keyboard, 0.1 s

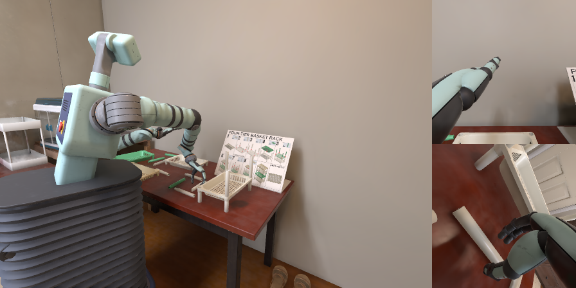R -91 469 1034, -12 97 -22, 88 0 -48, 43, tips 13 10 105, 20 66 105, 5 67 105. L -224 273 1281, 84 53 11, -16 43 -89, 24, tips 47 -87 62, 22 -118 84, 3 -129 86. Base. Camera 1109, 0 24 97, 100 -2 0

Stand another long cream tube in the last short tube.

R> a1 f5 x8 index 0 -1 0 middle 0 -1 0
